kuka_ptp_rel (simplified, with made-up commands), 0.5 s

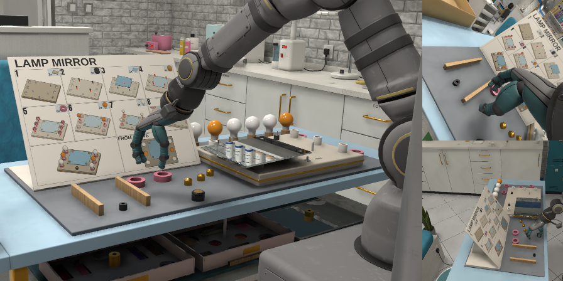R joints -30 23 -14 105 19 16 -17, 536 169 937, 1 -2 -100, 94 34 0, 41, tips 12 13 104, 20 66 105, 6 66 105. Torso joints 537. Base. Camera -365 647 1234, 80 -55 -24, -56 -83 4

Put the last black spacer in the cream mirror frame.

PTP_REL {A1 0.66, A2 4.82, A3 4.81, A4 -1.69, A5 1.20, A6 -3.63, A7 -1.52}
GRIP(40.5)
